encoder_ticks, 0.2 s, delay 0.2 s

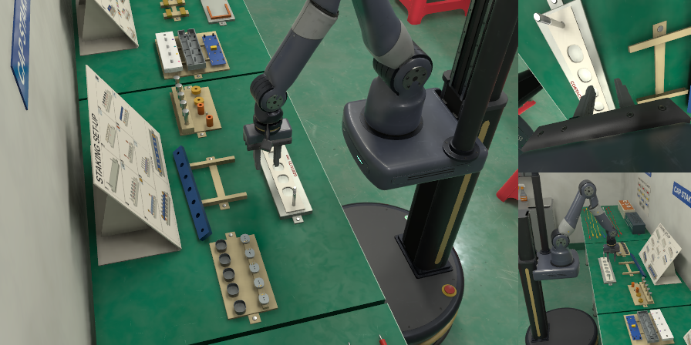R joints -6 36 111 -1 32 -83, 408 36 869, 1 -1 -100, 100 0 1, 38. Torso joints 526. Base. Camera 698 1082 1925, -18 -68 -71, -97 25 0
1978,2463,3310,2038,2416,1101,38,526,0,0,2048

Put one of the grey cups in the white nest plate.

1882,2531,3153,2046,2500,1185,38,526,0,0,2048
